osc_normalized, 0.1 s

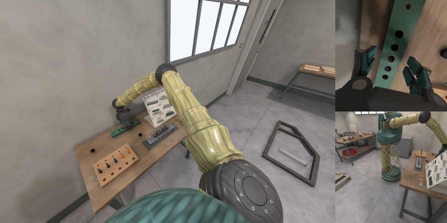R 881 -230 871, -1 0 -100, -100 1 1, 78. Base. Camera 114 -57 1608, 57 -51 -64, -66 -75 0

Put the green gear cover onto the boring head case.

[-0.001, 0.000, -0.039, 0.000, 0.000, 0.000, -0.39, 0.000, 0.000, 0.000]
